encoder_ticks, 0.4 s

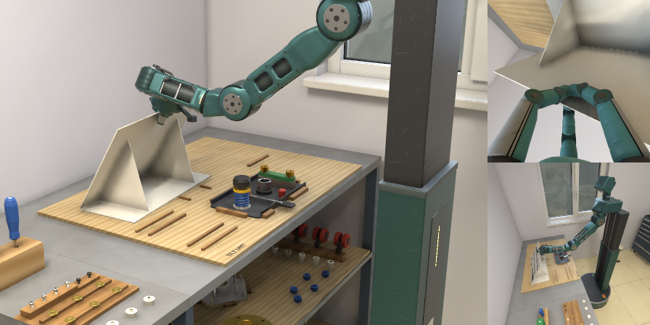R joints -6 43 59 -64 -97 -43, 692 -117 1041, 58 -49 -66, 60 80 -7, 0, tips 0 -5 151, 6 3 151, -10 6 151. Torso joints 755. Base. Camera -611 1579 1629, 49 -81 -33, -86 -52 0
1984,2541,2722,1325,942,1564,0,0,-5,151,6,3,151,-10,6,151,755,0,0,2048

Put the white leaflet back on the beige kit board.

1983,2535,2726,1326,944,1567,0,0,-5,150,5,3,151,-9,6,151,755,0,0,2048
